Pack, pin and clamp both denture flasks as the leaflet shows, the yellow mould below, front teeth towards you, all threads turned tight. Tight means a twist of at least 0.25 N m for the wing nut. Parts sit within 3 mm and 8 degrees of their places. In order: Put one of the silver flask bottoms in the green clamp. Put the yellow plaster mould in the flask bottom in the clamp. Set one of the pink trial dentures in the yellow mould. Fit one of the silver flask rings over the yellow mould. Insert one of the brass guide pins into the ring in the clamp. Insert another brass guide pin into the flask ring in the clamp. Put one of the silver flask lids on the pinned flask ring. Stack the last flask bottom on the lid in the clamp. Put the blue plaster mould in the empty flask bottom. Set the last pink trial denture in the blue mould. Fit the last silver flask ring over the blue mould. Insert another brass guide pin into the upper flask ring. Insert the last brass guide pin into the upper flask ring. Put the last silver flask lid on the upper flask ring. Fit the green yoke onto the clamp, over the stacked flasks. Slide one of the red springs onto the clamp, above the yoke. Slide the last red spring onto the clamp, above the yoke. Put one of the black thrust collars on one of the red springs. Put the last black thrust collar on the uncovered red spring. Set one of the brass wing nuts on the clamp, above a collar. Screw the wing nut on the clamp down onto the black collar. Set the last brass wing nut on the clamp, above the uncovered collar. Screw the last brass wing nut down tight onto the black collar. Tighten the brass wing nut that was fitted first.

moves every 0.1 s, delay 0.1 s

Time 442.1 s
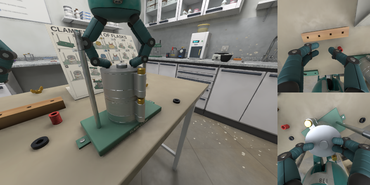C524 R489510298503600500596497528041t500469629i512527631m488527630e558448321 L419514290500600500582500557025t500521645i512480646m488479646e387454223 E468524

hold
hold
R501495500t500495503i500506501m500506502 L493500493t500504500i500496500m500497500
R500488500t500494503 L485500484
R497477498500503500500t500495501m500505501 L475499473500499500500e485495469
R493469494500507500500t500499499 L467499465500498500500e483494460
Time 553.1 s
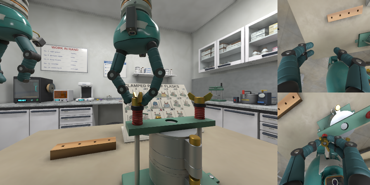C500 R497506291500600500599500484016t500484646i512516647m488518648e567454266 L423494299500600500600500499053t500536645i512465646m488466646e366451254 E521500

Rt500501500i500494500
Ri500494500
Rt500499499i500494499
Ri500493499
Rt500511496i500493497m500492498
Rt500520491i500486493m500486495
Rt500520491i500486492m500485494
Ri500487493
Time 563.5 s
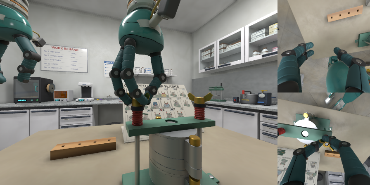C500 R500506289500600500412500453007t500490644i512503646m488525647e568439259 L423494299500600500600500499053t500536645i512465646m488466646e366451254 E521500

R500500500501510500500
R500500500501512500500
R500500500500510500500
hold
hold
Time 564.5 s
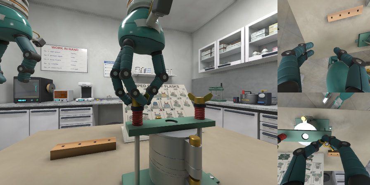C500 R500506289500600500406499466007t500490644i512503646m488525647e568438259 L423494299500600500600500499053t500536645i512465646m488466646e366451254 E521500

R500500500501510500500
R500500500501513500500
R500500500500511500500
R500500501500508500500
hold
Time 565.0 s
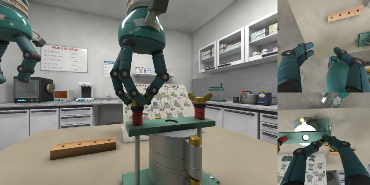C500 R500506289499600500404499472007t500490644i512503646m488525647e568437259 L423494299500600500600500499053t500536645i512465646m488466646e366451254 E521500

hold
R500500501500510500500
R500500500500514500500
hold
hold
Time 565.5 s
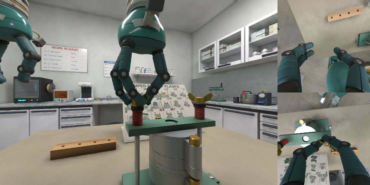C500 R500506289499600500402499479007t500490644i512503646m488525647e568437258 L423494299500600500600500499053t500536645i512465646m488466646e366451253 E521500

hold
Rt500511495m500483495
Rt500499500m500499500
Rt500498500i500502500m500501500
Rt500498500i500503500m500502500
Rt500498499i500505500m500502499
Rt500492500i500514501m500505500
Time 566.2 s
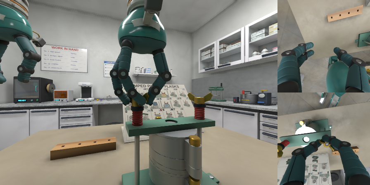C500 R500506289499600500402499482013t500487645i512504646m488530647e568436258 L423494299500600500600500499053t500536645i512465646m488466646e366452254 E521500

Rt500485500i500525500m500508499
Ri500527500m500508499
Rt500493500i500523499m500505499
Ri500507500m500498499
Ri500497501m500494500
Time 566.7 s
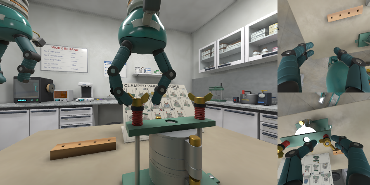C500 R500506289500600500401500484045t500473645i512530646m488539646e568436258 L423494299500600500600500499053t500536645i512465646m488466646e366451253 E521500

Ri500493501m500492500
Rm500492501
Rm500493500
Rm500493500
Rm500492499
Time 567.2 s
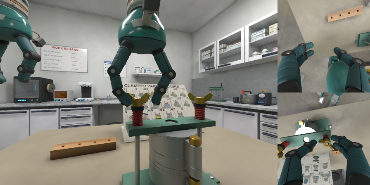C500 R500506289499600500401499484040t500472645i512526646m488532647e568436258 L423494299500600500600500499053t500536645i512465646m488466646e366451253 E521500

hold
Rm500492499
Rm500491499
Rm500491499
Rm500491498
Rm500490498
hold
Rm500490498
hold
R502497501t500490501i500510501m500500499
R502492501t500483500i500517500m500510499
R502484501t500485500m500512499
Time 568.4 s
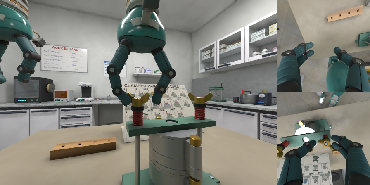C500 R500505289500600500401500484046t500468646i512530647m488531647e567436258 L423494299500600500600500499053t500536645i512465646m488466646e366451254 E521500

R501475501m500512499
R505471502500499500500
R514471506500495500500m500503500
R528477512500490500500
R543484518500484499500
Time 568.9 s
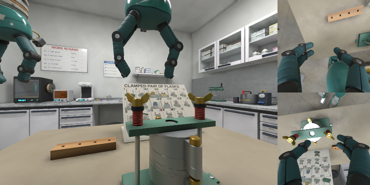C500 R504492291499600500402499479070t500456645i512543646m488543646e569432255 L423494299500600500600500499053t500536645i512465646m488466646e366451254 E521500

R552490522500481499500
R555495524500479500500
R555498524501479500500
R555499524501479499500
R556500524500479499500
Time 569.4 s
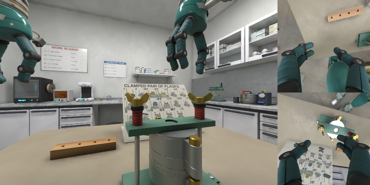C500 R533488303499600500417499445070t500456645i512543646m488543646e585437251 L423494299500600500600500499053t500536645i512465646m488466646e366451253 E521500

R556501525500478499500
R552501523501480499500
R547500520501482499500
R537500516501486499500
R524500511500490499500
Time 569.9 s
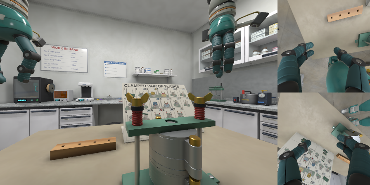C500 R561488315499600500442500418070t500456645i512543646m488543646e593444250 L423494299500600500600500499053t500536645i512465646m488466646e366451253 E521500

R513500506500494499500
hold
R501500501
R500500500
hold
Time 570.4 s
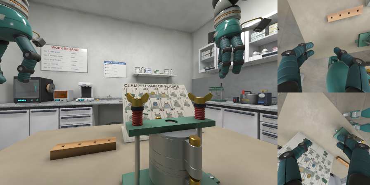C500 R566488318500600500448500414070t500456645i512543646m488543646e594446250 L423494299500600500600500499053t500536645i512465646m488466646e366451253 E521500

hold
hold
hold
hold
hold
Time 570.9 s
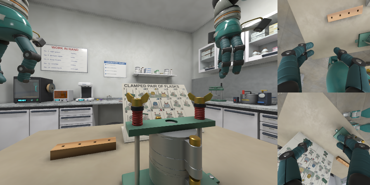C500 R566488318500600500448500414070t500456645i512543646m488543646e594446250 L423494299500600500600500499053t500536645i512465646m488466646e366451253 E521500

done
